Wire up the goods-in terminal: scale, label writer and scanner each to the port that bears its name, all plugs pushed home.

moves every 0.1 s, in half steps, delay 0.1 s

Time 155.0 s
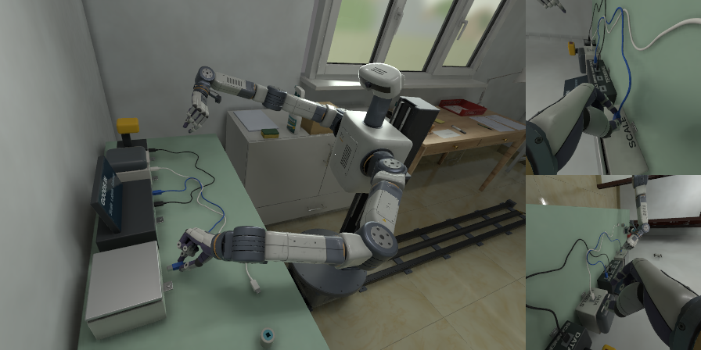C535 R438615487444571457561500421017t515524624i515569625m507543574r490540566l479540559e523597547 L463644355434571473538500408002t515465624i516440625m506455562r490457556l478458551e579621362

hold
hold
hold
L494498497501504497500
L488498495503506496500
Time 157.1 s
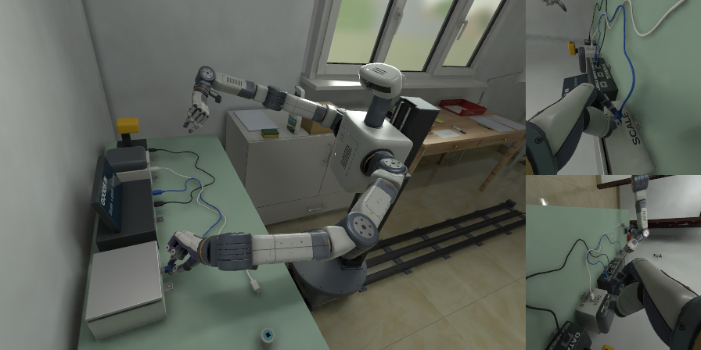C535 R439615487444571457561500421017t515524624i515569625m507543574r490540566l479540559e522597547 L458644352435572476535501406001t516465624i516441625m506455562r490457556l478458551e570619367

L495502496t503467484i507532482
L493502495i507533482
L487502493i506533481
L484504490r500500499l501500499
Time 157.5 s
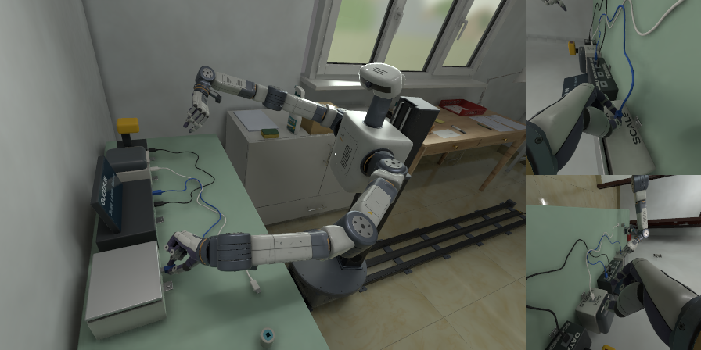C535 R439615487444571457561500421017t515524624i515569625m507543574r490540566l479540559e523597547 L457644352435572476535501406000t516464623i516442624m506455563r490457557l478458551e568619369

L485506488
L483506489
L480508488
L480508488t503467483i506532483m500500499
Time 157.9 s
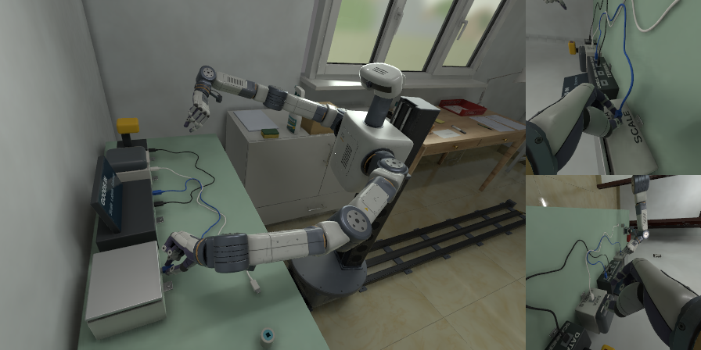C535 R439614487444571457561500421017t515524624i515569625m507543574r490540566l479540559e523597547 L456643351435572477535501406000t517464623i516442624m506455563r490457556l478458551e565618372

L486510487
L490508485498498501500
L489508488
hold
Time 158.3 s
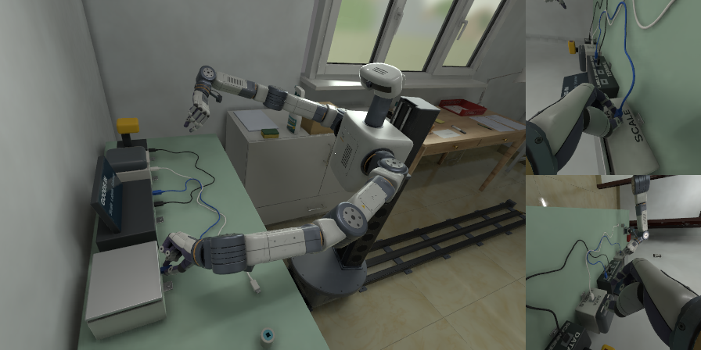C535 R439614487444571457561500421017t515524624i515569625m507543574r490540566l479540559e523597547 L455643351435572477535501406000t519462623i517441625m506455562r490457556l478458551e563617373

hold
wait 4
L492506493
L496504497
L499504498
